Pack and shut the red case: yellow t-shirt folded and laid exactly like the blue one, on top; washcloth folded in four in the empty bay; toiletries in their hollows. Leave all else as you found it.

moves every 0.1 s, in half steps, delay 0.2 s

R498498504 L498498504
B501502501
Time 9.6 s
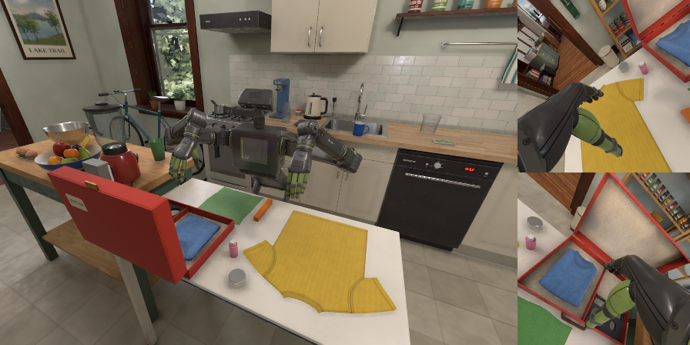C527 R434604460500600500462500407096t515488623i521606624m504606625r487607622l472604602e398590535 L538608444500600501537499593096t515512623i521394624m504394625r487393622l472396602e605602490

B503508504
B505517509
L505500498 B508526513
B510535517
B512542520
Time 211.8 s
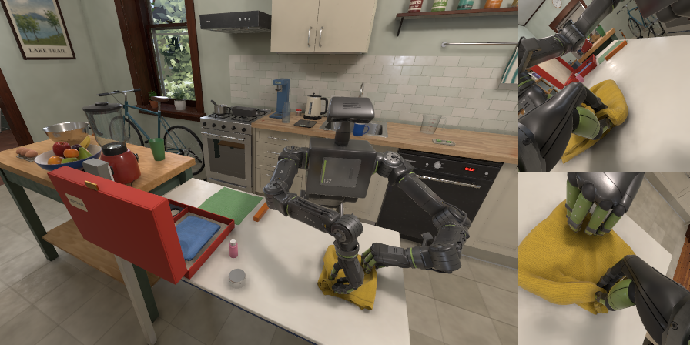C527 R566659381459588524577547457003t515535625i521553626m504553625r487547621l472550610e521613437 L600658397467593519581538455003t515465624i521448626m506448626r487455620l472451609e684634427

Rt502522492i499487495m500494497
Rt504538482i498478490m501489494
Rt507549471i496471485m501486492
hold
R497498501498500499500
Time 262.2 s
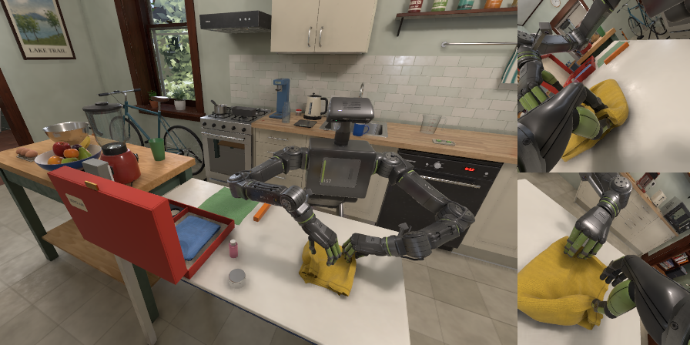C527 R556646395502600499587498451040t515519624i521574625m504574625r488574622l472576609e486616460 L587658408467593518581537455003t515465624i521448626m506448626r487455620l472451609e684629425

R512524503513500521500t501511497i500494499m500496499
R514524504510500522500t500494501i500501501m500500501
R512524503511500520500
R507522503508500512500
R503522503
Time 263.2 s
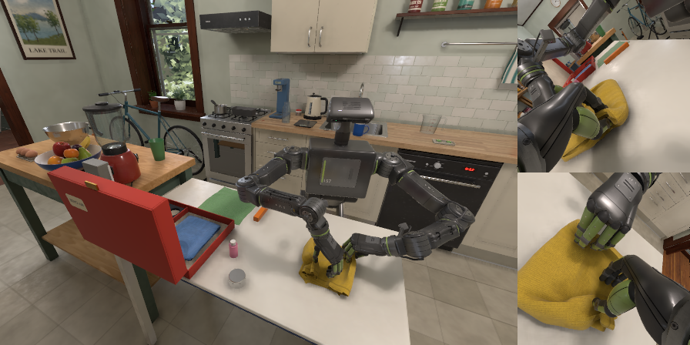C527 R559659396479597512585524452035t515522624i521572625m504572626r488573622l472575609e495615452 L587658408467593518581537455003t515465624i521448626m506448626r487455620l472451609e684629425

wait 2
R499498502500500504500t500505500i500495500m500494500r500495500l500494500
R498498504503500508500
R498498504505500509500t500505500i500495500m500494500r500495500l500494500
R497498503505500509500t500504500i500494500m500494500r500495500l500495500
R496500505505500509500t500504500m500494500r500495500l501495500
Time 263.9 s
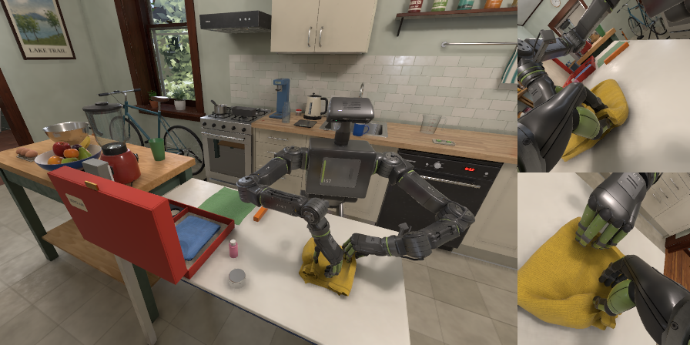C527 R559659396476596514584528453027t515526624i521568626m504567626r488569622l472570609e495615451 L587658408467593518581537455003t515465624i521448626m506448626r487455620l472451609e684629425

R496500505503500508500t499504500i500494500m500494500r500495500l501495500
R496500505503500508500t499504500i500494500m500494500r500495500l500495500
R496500505506500507500t500504500i500494500m500494500r500495500l500496500
R497500503506500507500t500505500i500494500m500494500r500495500l500495500
R497500503505500509500t500505500i500494500m500494500r500495500l500495500
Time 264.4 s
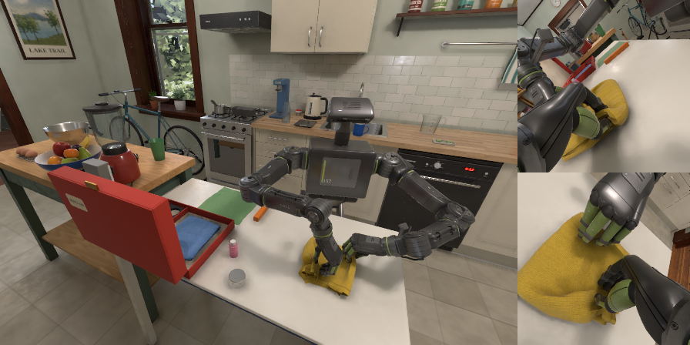C527 R557659397468593517581536454012t515531624i521559626m504558626r488561622l472562609e498613449 L587658408467593518581537455003t515465624i521448626m506448626r487455620l472451609e683629425

R496500505503500508500t500505500i500493499m500494499r500495500l500495500
R496500505503500508500t500505500i500493499m500494499r500495500l500495500
R496500505505500509500t500505500i500494499m500495500r500495500l500495500
R497500503505500509500t500506500i500495499r500495500l500495500
Rt500507500r500495500l500495500
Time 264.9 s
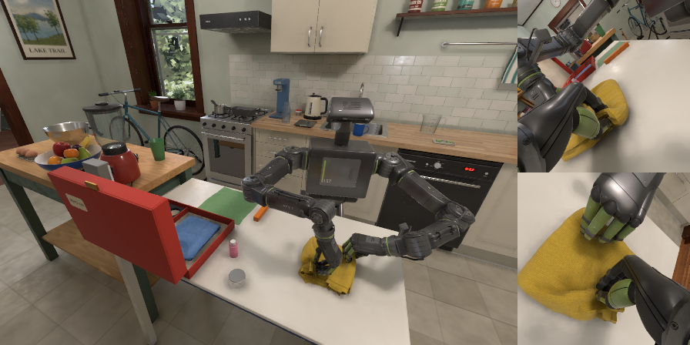C527 R556659398462590521578544456000t515538625i521551626m504549625r488553622l472554609e500612447 L587658408467593518581537455003t515465624i521448626m506448626r487455620l472451609e683629425

R499500502t500508499m500498499r500496500
Rt500507499
Rt502521491i499490495m501494496
Rt505536480i497481490m501490494
Rt507548471i496474486m501487492
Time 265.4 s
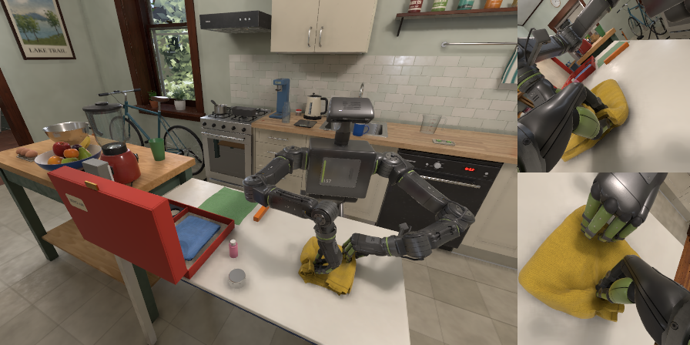C527 R556659398459588523577547457000t514540626i521549625m504547626r488547622l472549609e501611446 L587658408467593518581537455003t515465624i521448626m506448626r487455620l472451609e683629425

Ri495475486
Rt507542474
hold
hold
hold
R499500502
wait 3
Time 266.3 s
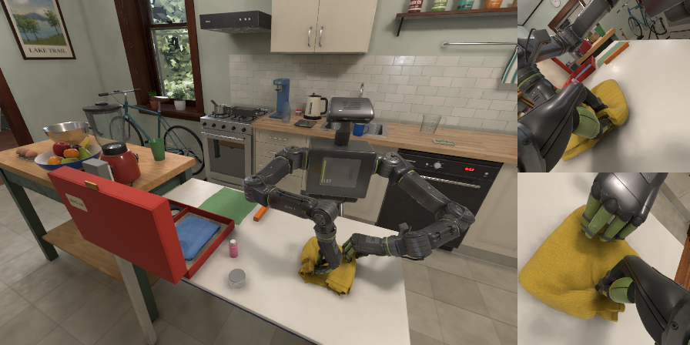C527 R556660398459588523577547457000t513548623i522548625m504548626r488547622l472548609e501612446 L587658408467593518581537455003t515465624i521448626m506448626r487455620l472451609e683629425

hold
R498498504499500497500
R496492505494500489500
R490484507487500479500
R488480508483500473500e449510541
R490480509482500470500e450512544
R490482507484500471500e458516541
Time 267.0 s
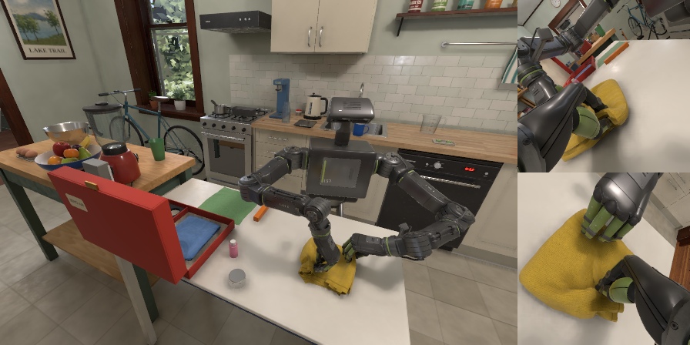C527 R555658399469593517581536454000t513548623i522548625m504548626r488547622l472548609e497613450 L587658408467593518581537455003t515465624i521448626m506448626r487455620l472451609e683629425

R490482507484500471500e463520540
R491484505484500471500e464520543
R492486508485500474500
R496490505490500483500
R498494504
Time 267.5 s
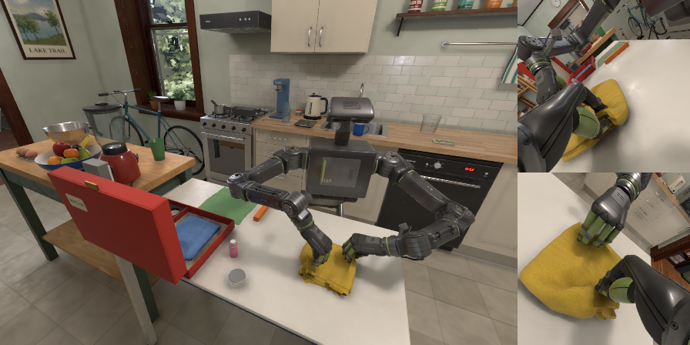C527 R553654399495600503587506451000t513548623i522548625m504548626r488547622l472548609e485617461 L587658408467593518581537455003t515465624i521448626m506448626r487455620l472451609e684629425

hold
Rt502496501i499501500m500503499r500504500l500502500
Rt502495501i499502501l501504500
Rm500502500
Rt502513494i499491497m500497499
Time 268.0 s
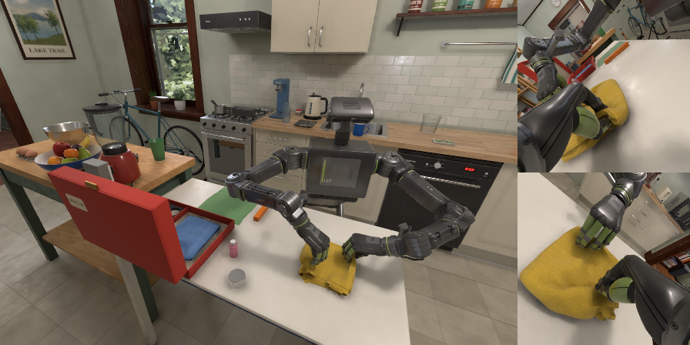C527 R553653400500600500587500451000t514546624i522551626m504550625r488549622l472549609e482619465 L587658408467593518581537455003t515465624i521448626m506448626r487455620l472451609e683629425

Rt502515493i499490496l500501500
Rt501507497i500495498m500498499
Rt501500499i499498499m500500499
Rt501499500i500499500m500501500
Rt500500499m499500500
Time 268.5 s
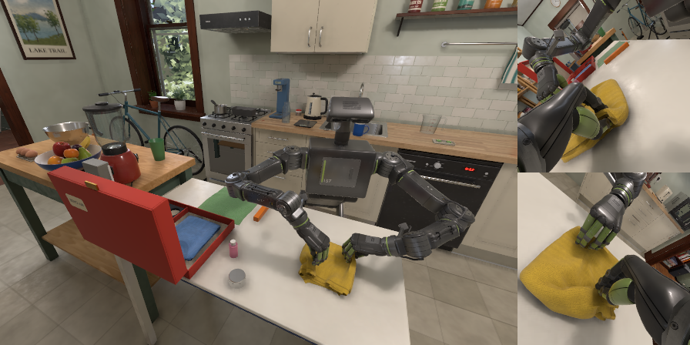C527 R553653400500600500587500451000t514546623i523551626m504550625r488551622l473553609e482619465 L587658408467593518581537455003t515465624i521448626m506448626r487455620l472451609e683629425

Rt500501499
R503498499501500503500t500498500i500501500m500502501r499503500l499503501
R503498493504500506500t500488501i501513502m499511501r499512501l499509501
R504498491505500509500t500477501i500522501m500520501r500517500l499516501
R506496492504500511500t501477501i500522501m501518500r501518500l500516500
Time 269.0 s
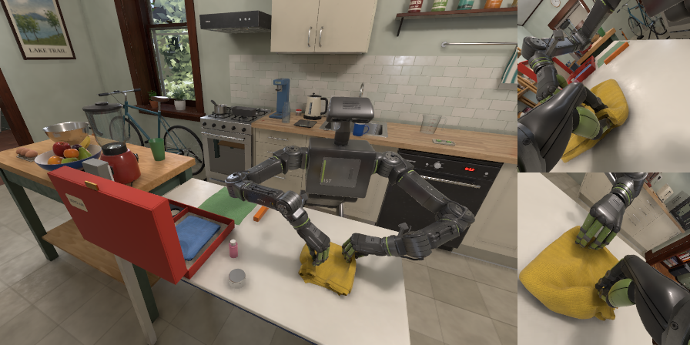C527 R553653399499600501587501451000t513543623i522551626m503552626r487553622l472554610e483618465 L587658408467593518581537455003t515465624i521448626m506448626r487455620l472451609e683629425

R506496492504500511500t501485500i499516499m501514500r501512499l501514499
R506496492505500509500i499507498r500508499
R504498491505500509500l501505499
R504498491505500509500
R506498492505500509500t501501500i499499499m501500499
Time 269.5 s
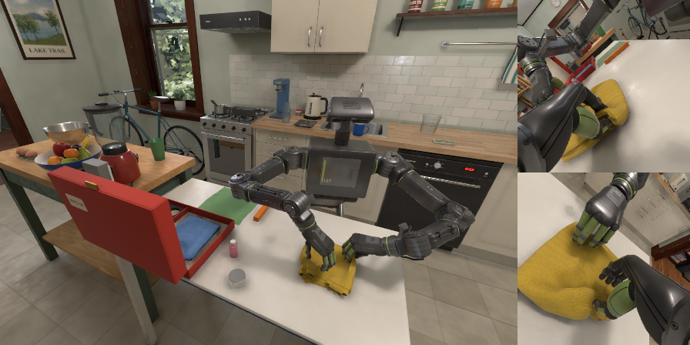C527 R554653397490599505587511451041t514519624i522575626m503574626r488574621l472575609e487616459 L587658408467593518581537455003t515465624i521448626m506448626r487455620l472451609e683629425

R504496491504500511500
R504496491504500511500
R504498491505500509500
R506498492505500509500
R506498492505500509500
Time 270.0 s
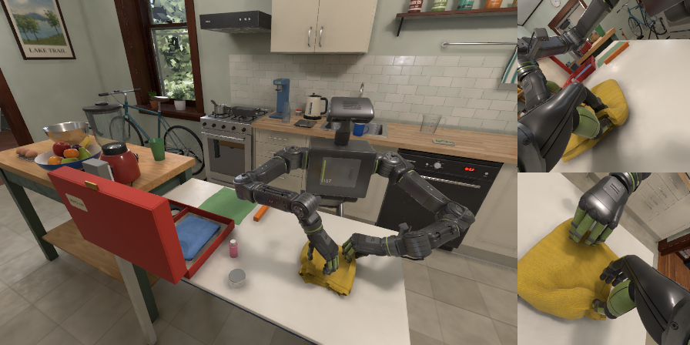C527 R554653394482598510585521452040t515519624i521574625m504575625r487575621l473577609e492613454 L587658408467593518581537455003t515465624i521448626m506448626r487455620l472451609e684629425

R504502495503500508500
R501512498
R500516500
R499518502
R499518502
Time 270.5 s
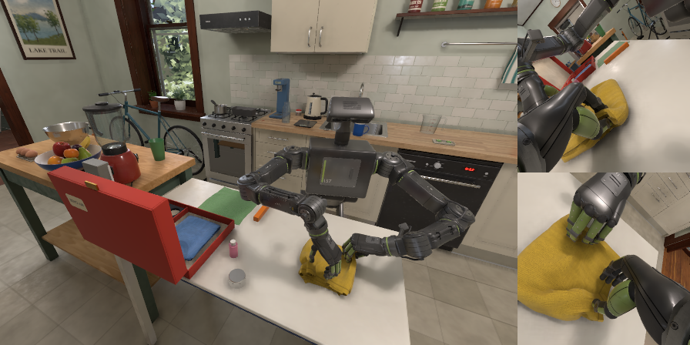C527 R555655392476596513584528453040t515519624i521574625m504575625r487575621l473577609e496612450 L587658408467593518581537455003t515465624i521448626m506448626r487455620l472451609e684629425

R499518502
R501512503
hold
hold
hold
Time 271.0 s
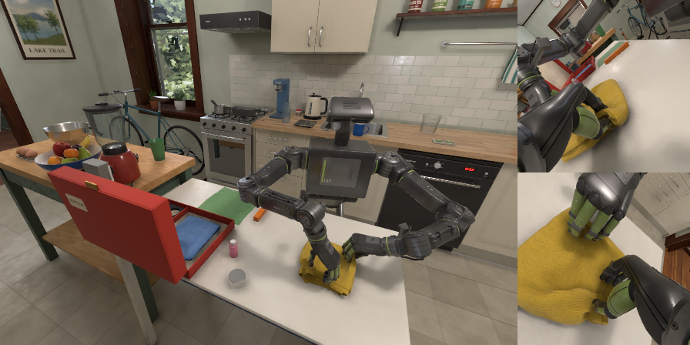C527 R555659392476596513584528453040t515519624i521574625m504575625r487575621l473577609e496615451 L587658408467593518581537455003t515465624i521448626m506448626r487455620l472451609e684629425

Rm500499500l500499500
R499498502503500503500t500504500i500496500m500495500r500496500l500495500
R497500501504500506500
R497500503504500506500i500496500m500495500r500496500l500495500
R496498505504500506500t500503500i500496500m500495500r500496500l500495500
R496498505503500508500r500496500l500495500
R496500505503500508500t500503500i500496500m500495500r500496500l500495500
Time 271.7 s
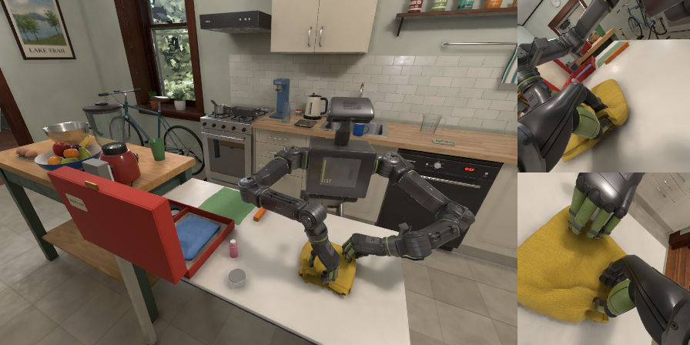C527 R554659392472595516583532453031t515523624i521570625m504569625r488571621l473571609e497614450 L587658408467593518581537455003t515465624i521448626m506448626r487455620l472451609e684629425

R496500505504500506500t500503500i500496500m500495500r500496500l500495500
R496500505506500507500t500503500i500496500m500495500r500496500l500495500
R496500505505500509500t500503500i500496500m500495500r500496500l500495500
R497500503503500508500t499503500i500496500m500495500r500496500l500495500
R496502505504498506500t499503500i500496500m500495500r500496500l500495500
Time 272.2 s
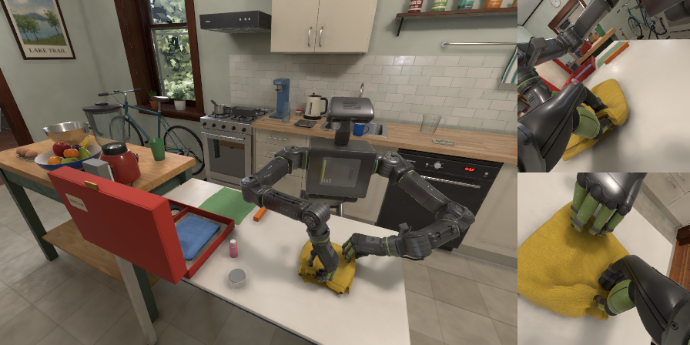C527 R553660393466592520580539455021t516527624i521564625m504561625r488564621l472563609e499613448 L587658408467593518581537455003t515465624i521448626m506448626r487455620l472451609e684629425

R496502505504498506500t500504500i500496500m500495500r500496500l500495500
R496502505503500508500t500504500i500496500m500495500r500496500l500495500
R494502504503500508500t500504500i500495500m500495500r500496500l500495500
R497502503503500508500t500504500i500495500m500495500r500496500l500495500
R497502503504500506500t500504500i500495500m500495500r500496500l500495500
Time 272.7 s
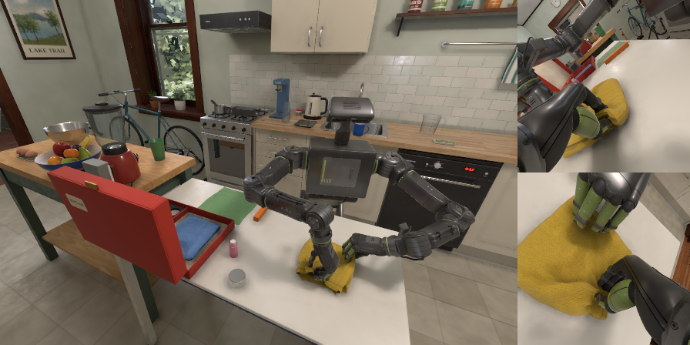C527 R552660394460589522577546457009t515532624i521559625m504554625r488558621l472555609e501612447 L587658408467593518581537455003t515465624i521448626m506448626r487455621l472451609e683629425

R498500504503500503500t500504500i500495500m500495500r500496500
Rt500505500i500495500r500496500
Rt500505500i500494499r500496500
Rt500507500i500494499r500495500
Rr500496500
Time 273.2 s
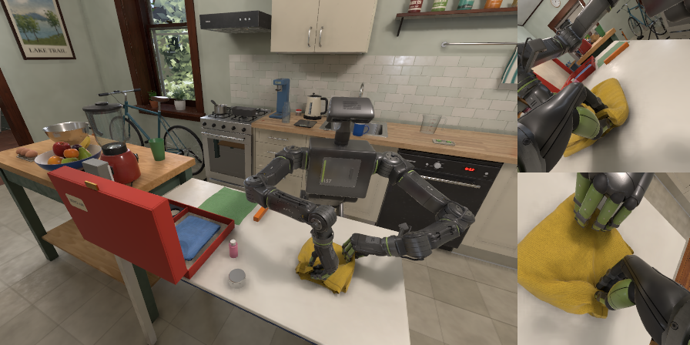C527 R551660394457587524576550458000t515535625i521552626m504548626r487552621l472549609e503611446 L587658408467593518581537455003t515465624i521448626m506448626r487455621l472451609e683629425

Rt501520493i499489496m500493497r500497500
Rt504537482i498481491m501489493
Rt507548471i496474486m502485491
Rt507545472
hold
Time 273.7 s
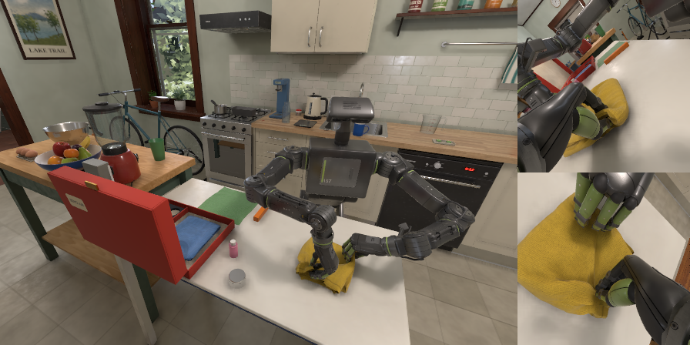C527 R551660395457587524576550458000t514540625i521547625m502548626r487547621l472549609e502611446 L587658408467593518581537455003t515465624i521448626m506448626r487455621l472451609e683629425

R499496502497500497500
R497488503491500485500e476498516
R496482505485500474500
R498478505482500470500
R497478507482500470500
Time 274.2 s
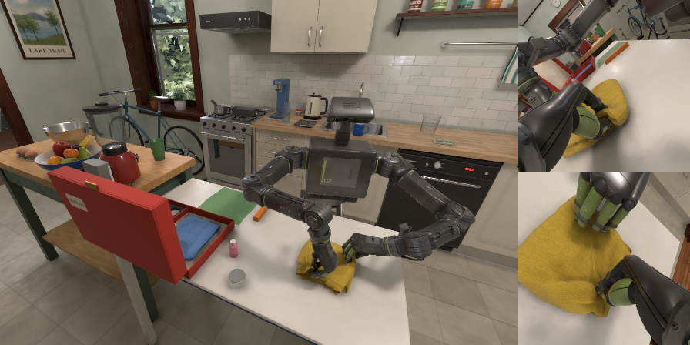C527 R551659394463591521579542456000t513544623i521545624m502551627r487547621l472549609e500611447 L587658408467593518581537455003t515465624i521448626m506448626r487455620l472451609e683629425

R498478505483500469500
R498480505483500469500t508539475
R498480505483500469500
R496482505485500474500
R498490504491500485500
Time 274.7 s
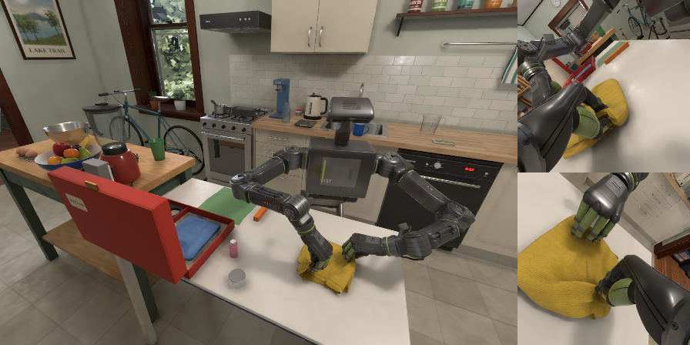C527 R551654395491599505587511452000t513545623i521545624m502551628r487547621l472549609e488616458 L587658408467593518581537455003t515465624i521448626m506448626r487455620l472451609e684629425

hold
R502498501
hold
hold
R504492500499500497500
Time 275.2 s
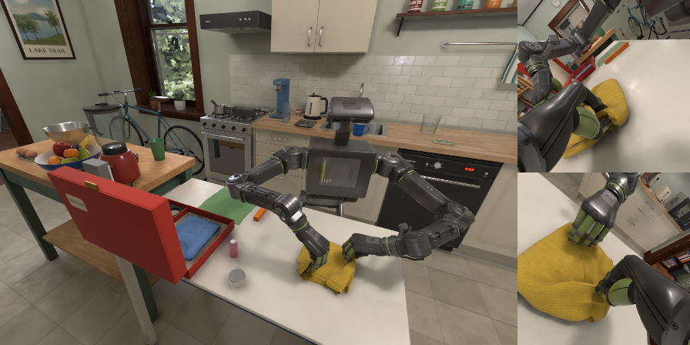C527 R551653395500600500587500451000t513545623i521545624m502551628r487547621l472549609e484619463 L587658408467593518581537455003t515465624i521448626m506448626r487455620l472451609e683629425

R509486500498500495500
R512484499496500494500
R512484499496500494500
R511484500496500494500
R511484500496500494500
R509484500496500494500
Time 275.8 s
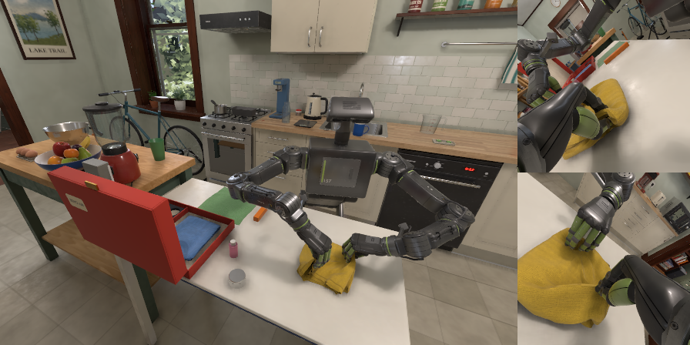C527 R554650394504600497587495451000t513545623i521545624m502551628r487547621l472549609e484619463 L587658408467593518581537455003t515465624i521448626m506448626r487455620l472451609e683629425

R510484498496500494500
R512484499496500494500
R511486500496500494500
R506490501
hold
